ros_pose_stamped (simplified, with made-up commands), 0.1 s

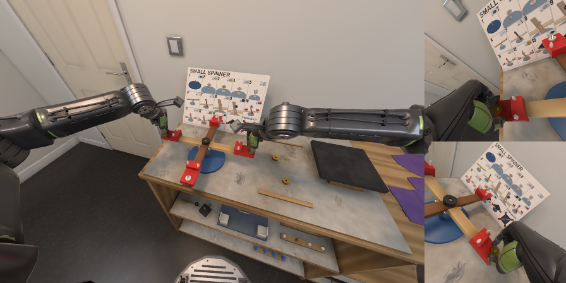R 477 -116 133, 2 1 -100, 100 7 2, 7, tips 16 31 123, 16 62 125, 7 45 62, -10 43 56, -22 42 51. L 561 227 133, 0 -1 -100, -98 -19 0, 19, tips 15 -23 124, 15 -71 125, 6 -44 74, -10 -40 66, -21 -39 59. Base. Head 3 44. Camera 106 5 511, 72 4 -69, 5 -100 0
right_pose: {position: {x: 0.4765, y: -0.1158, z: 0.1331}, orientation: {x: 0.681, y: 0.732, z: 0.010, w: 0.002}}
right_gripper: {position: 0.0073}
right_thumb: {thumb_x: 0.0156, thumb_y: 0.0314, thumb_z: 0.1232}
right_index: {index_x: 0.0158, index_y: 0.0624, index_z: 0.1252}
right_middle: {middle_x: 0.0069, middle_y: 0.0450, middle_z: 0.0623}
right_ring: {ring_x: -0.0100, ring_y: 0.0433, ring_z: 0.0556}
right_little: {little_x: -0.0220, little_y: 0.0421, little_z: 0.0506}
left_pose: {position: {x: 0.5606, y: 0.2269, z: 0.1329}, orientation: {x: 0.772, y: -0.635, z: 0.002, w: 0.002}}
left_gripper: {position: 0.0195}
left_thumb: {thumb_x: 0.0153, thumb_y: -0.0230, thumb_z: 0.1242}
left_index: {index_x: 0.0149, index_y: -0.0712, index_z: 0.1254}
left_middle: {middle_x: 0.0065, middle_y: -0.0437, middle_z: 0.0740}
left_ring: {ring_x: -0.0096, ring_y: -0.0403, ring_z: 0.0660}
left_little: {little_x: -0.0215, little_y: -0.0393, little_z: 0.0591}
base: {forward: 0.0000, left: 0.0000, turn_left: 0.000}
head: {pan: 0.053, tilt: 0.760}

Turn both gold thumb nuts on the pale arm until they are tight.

right_pose: {position: {x: 0.4757, y: -0.1193, z: 0.1331}, orientation: {x: 0.672, y: 0.741, z: 0.003, w: 0.002}}
right_gripper: {position: 0.0000}
right_thumb: {thumb_x: 0.0156, thumb_y: 0.0354, thumb_z: 0.1222}
right_index: {index_x: 0.0169, index_y: 0.0574, index_z: 0.1242}
right_middle: {middle_x: 0.0069, middle_y: 0.0451, middle_z: 0.0623}
right_ring: {ring_x: -0.0101, ring_y: 0.0436, ring_z: 0.0554}
right_little: {little_x: -0.0213, little_y: 0.0412, little_z: 0.0513}
left_pose: {position: {x: 0.5605, y: 0.2268, z: 0.1330}, orientation: {x: 0.772, y: -0.635, z: 0.002, w: 0.001}}
left_thumb: {thumb_x: 0.0154, thumb_y: -0.0223, thumb_z: 0.1242}
left_index: {index_x: 0.0147, index_y: -0.0710, index_z: 0.1253}
left_middle: {middle_x: 0.0064, middle_y: -0.0438, middle_z: 0.0742}
left_ring: {ring_x: -0.0096, ring_y: -0.0404, ring_z: 0.0661}
left_little: {little_x: -0.0213, little_y: -0.0393, little_z: 0.0591}
base: {forward: 0.0000, left: 0.0001, turn_left: 0.000}
